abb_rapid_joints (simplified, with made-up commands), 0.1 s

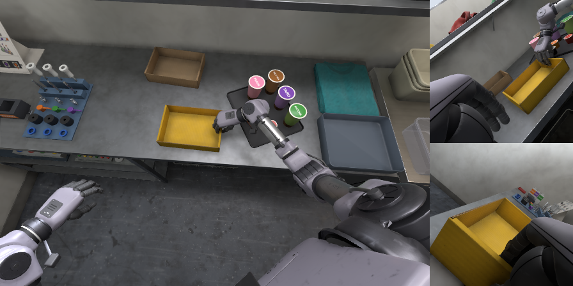R joints 7 20 86 66 -67 -66, 492 -274 884, 14 20 -97, 54 80 24, 8, tips 15 31 125, 21 55 125, 5 53 125, -11 51 122, -29 54 109. L joints 5 33 119 72 -76 -37, 467 241 1079, 15 -26 -95, -48 83 -30, 30, tips 15 -24 124, 22 -70 126, 5 -69 126, -13 -70 121, -33 -70 109. Torso joints 598. Base. Head -36 69. Camera 205 -33 1685, 29 -21 -93, -59 -81 0
T_ROB_R: MoveAbsJ [7.1,20.5,85.8,65.7,-67.3,-65.7], v10, fine, tool0;
T_ROB_R: g_MoveTo 7.8;
T_ROB_R: Set_thumb [15.4,31.2,124.6];
T_ROB_R: Set_index [21.1,55.0,125.2];
T_ROB_R: Set_middle [5.0,53.1,125.2];
T_ROB_R: Set_ring [-11.1,51.2,121.9];
T_ROB_R: Set_little [-29.5,53.7,109.0];
T_ROB_L: MoveAbsJ [5.2,32.7,119.4,72.4,-76.2,-37.1], v10, fine, tool0;
T_ROB_L: g_MoveTo 30.0;
T_ROB_L: Set_thumb [14.8,-24.4,124.4];
T_ROB_L: Set_index [22.5,-69.7,125.9];
T_ROB_L: Set_middle [5.0,-69.1,125.7];
T_ROB_L: Set_ring [-12.8,-69.6,121.4];
T_ROB_L: Set_little [-32.9,-70.3,109.4];
Set_torso [597.7];
Set_base [0.0,0.0,0.0];
Set_head [-36.2,68.8];

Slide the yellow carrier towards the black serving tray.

T_ROB_R: MoveAbsJ [7.0,20.6,86.3,65.7,-67.5,-65.3], v20, fine, tool0;
T_ROB_R: g_MoveTo 9.0;
T_ROB_R: Set_thumb [15.4,30.3,124.6];
T_ROB_R: Set_index [21.1,55.8,125.4];
T_ROB_R: Set_middle [5.0,53.2,125.1];
T_ROB_R: Set_ring [-11.0,51.4,121.7];
T_ROB_R: Set_little [-29.4,55.2,109.0];
T_ROB_L: g_MoveTo 30.1;
T_ROB_L: Set_thumb [14.8,-23.8,124.7];
T_ROB_L: Set_index [22.3,-69.1,125.7];
T_ROB_L: Set_middle [5.0,-69.2,125.1];
T_ROB_L: Set_ring [-12.9,-69.7,121.4];
T_ROB_L: Set_little [-32.8,-70.9,109.4];
Set_base [0.1,0.0,0.0];
